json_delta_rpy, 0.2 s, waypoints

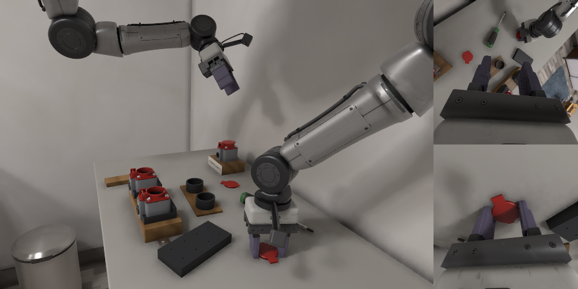R 121 -232 13, 0 -1 -100, -41 91 -1, 43. L 345 -66 309, -31 -58 -76, -94 4 35, 48. Base. Camera -353 -271 372, 91 30 -30, 33 -94 4

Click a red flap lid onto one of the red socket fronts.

{"right": {"position": {"x": 0.3, "y": 6.7, "z": 11.0}, "rotation": {"roll": 0.0, "pitch": 0.0, "yaw": -2.3}, "grip": 0.36}, "left": {"position": {"x": 0.0, "y": -0.2, "z": -0.2}}, "base": {"forward": -0.1, "left": -0.2, "turn_left": 0.0}}
